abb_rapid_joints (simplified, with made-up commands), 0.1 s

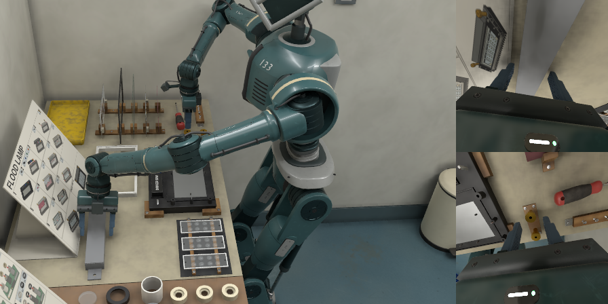R joints 81 73 -115 129 65 -66 62, 303 -292 86, 1 0 -100, -1 -100 0, 44. L joints 75 12 -109 45 -102 69 -46, 597 194 28, 9 27 -96, -99 -4 -10, 70. Torso joints 451. Base. Camera 428 1299 1124, -14 -79 -59, -99 13 7
T_ROB_R: MoveAbsJ [81.1,73.4,-114.8,128.9,64.9,-66.2,61.9], v10, fine, tool0;
T_ROB_R: g_MoveTo 44.3;
T_ROB_L: MoveAbsJ [74.9,12.2,-109.4,45.4,-101.7,69.0,-45.8], v10, fine, tool0;
T_ROB_L: g_MoveTo 69.8;
Set_torso [450.7];
Set_base [0.0,0.0,0.0];

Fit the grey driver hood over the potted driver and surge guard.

T_ROB_L: MoveAbsJ [74.1,11.8,-109.4,44.0,-101.8,68.1,-46.4], v60, fine, tool0;
Set_base [0.1,0.0,0.0];
